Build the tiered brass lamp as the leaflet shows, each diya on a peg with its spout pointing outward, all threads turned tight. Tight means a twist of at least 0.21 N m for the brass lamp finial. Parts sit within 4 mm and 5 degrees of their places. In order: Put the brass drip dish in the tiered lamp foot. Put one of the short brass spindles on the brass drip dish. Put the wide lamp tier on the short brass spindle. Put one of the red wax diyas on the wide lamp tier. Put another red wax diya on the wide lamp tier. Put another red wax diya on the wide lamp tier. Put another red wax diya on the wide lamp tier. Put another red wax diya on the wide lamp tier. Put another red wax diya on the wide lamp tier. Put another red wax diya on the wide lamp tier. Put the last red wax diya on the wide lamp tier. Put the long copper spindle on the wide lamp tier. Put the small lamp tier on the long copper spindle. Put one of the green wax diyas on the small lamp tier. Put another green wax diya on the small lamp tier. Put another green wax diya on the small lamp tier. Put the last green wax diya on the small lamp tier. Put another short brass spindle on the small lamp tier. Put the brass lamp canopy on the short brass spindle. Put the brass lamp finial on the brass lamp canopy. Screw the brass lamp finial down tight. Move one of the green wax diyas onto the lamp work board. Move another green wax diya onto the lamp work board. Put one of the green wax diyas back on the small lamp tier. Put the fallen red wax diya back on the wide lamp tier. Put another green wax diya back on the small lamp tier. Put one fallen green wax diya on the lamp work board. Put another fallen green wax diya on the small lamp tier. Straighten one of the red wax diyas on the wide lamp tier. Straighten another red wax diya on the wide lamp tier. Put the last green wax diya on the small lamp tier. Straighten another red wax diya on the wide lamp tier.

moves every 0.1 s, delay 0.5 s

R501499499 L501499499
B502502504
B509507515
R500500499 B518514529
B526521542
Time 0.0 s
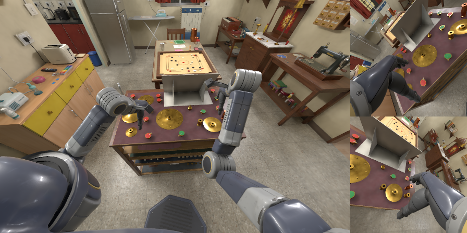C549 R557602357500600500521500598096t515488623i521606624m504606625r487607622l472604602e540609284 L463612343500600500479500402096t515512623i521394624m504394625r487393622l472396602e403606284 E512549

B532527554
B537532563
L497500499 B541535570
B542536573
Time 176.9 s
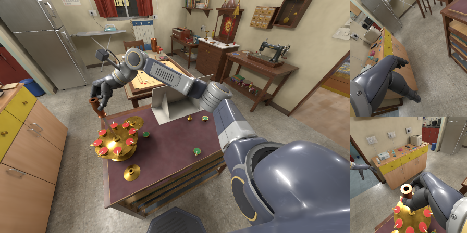C545 R426573337466574442414500550014t515527624i515566625m506545563r490543556l478542551e538563337 L333615261500600500549500413096t515512623i521394624m504394625r487393622l472396602e392601190 E475545

R502545500e503526494
R501537501e500520495
R501527500
R502518500t500519494i503483495
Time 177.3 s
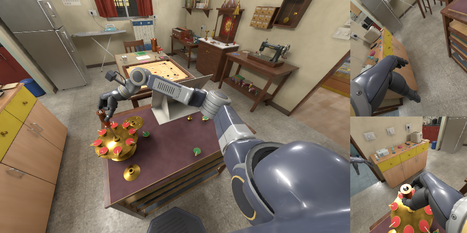C545 R426590337466574442414500550014t516526624i515565625m506545563r490543556l478542551e540571336 L333615261500600500549500413096t515512623i521394624m504394625r487393622l472396602e391601190 E475545

R502510500t500510498i501491498
R501503500t501500500i500499500
Rt501498500i500501500
Rt500497500i500503500
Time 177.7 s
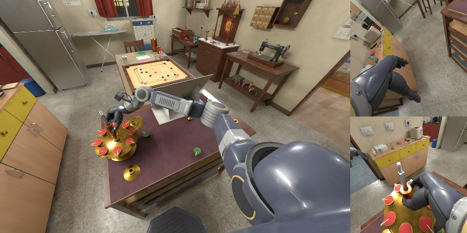C545 R426608337466574442414500550014t516526624i515565625m506545562r490543556l478542551e541582334 L333615261500600500549500413096t515512623i521394624m504394625r487393622l472396602e391601190 E475545

Rt500497500i500504500
Rt499494500i500507500m500499503r500499502l500499501
Rt499495500m500499506r500497503l501498505
Rt499497500r500498506l500499503
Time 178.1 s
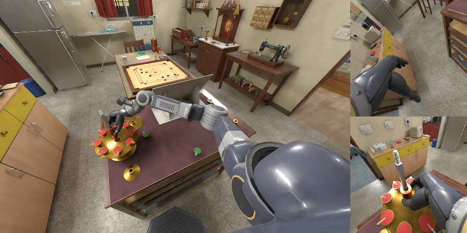C545 R426612337466574442414499551016t516525624i515566625m506545562r490543556l478542551e541585333 L333615261500600500549500413096t515512623i521394624m504394625r487393622l472396602e391601190 E475545

R502499499m500500506r500499504l501498504
Ri500501500m500500506l501498503
Rt500501500m500500505r500500502l501498503
Rr500500502l500500502
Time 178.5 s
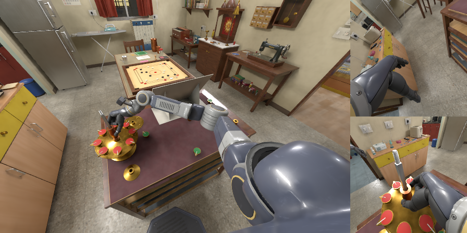C545 R426612337466574442414500551024t516519624i515573625m506544565r490542557l478541552e541585333 L333615261500600500549500413096t515512623i521394624m504394625r487393622l472396602e391601190 E475545

Rr500500502
Rm500500501r500500502l500500501
Rr500500502l500500502
Rr500500502
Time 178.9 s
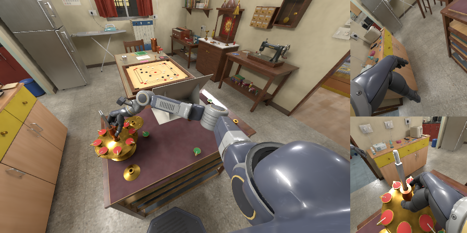C545 R426612337466574442414500550026t515518624i515575625m506543573r490540562l479538557e541585333 L333615261500600500549500413096t515512623i521394624m504394625r487393622l472396602e391601190 E475545

hold
R502499500
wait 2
R502500499
hold
R503498501t500497500i500503500
R506492508
R511486517
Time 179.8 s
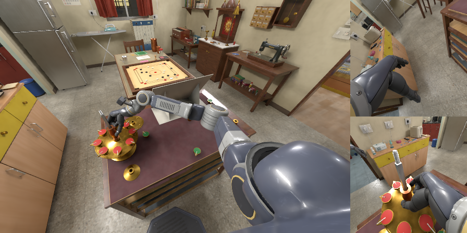C545 R426612337466574442414500550025t515519624i515575625m506543574r490540566l478539560e541585333 L333615261500600500549500413096t515512623i521394624m504394625r487393622l472396602e391601190 E475545

R518483526501502500500
R523485534501504500500
R525497537501507499500e513494501
R525511537502510498500e516499499
R523522535503513498500e517505497
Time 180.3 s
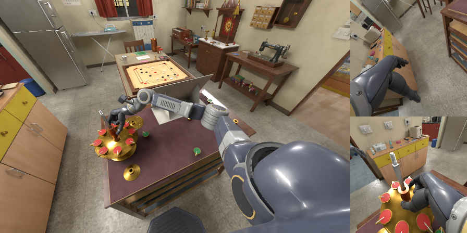C545 R427610339466574442414500551029t515517624i515577625m506543574r490540566l478539560e542585333 L333615261500600500549500413096t515512623i521394624m504394625r487393622l472396602e391601190 E475545

R519529532502515498500e514509496
R511533531502516498500e505509497
R502534531503516497500e495507498
R490533529503516497500e483504500
